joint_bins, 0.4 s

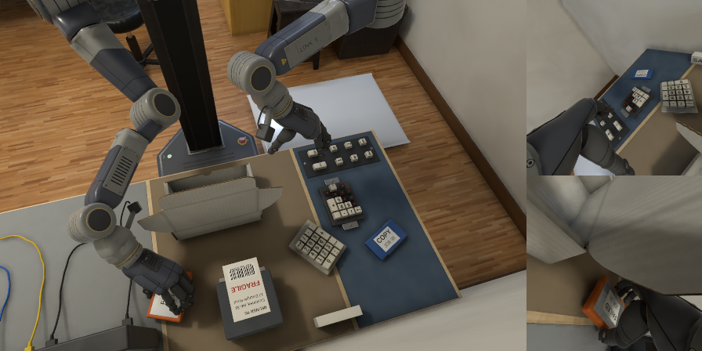R joints -29 53 61 65 -1 -71 -107, 673 -133 29, 48 -15 -87, 37 93 4, 70, tips 15 6 125, 21 91 125, 4 91 125, -12 83 122, -27 82 111. L joints 38 98 -95 105 73 -108 140, 457 220 154, 3 -6 -100, -27 -96 5, 96, tips 15 12 123, 21 -106 124, 4 -106 125, -13 -107 122, -28 -104 102. Torso joints 542. Base. Camera 812 35 768, -45 13 -88, 26 97 2

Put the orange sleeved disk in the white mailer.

148 126 130 172 142 52 94 146 126 124 130 128 130 129 128 129 129 128 128 128 128 128 128 128 127 127 128 127 129 128 255 128 128 128 128 128 128 128 128 128 128 128 128 128 128 128 129 128 128 128
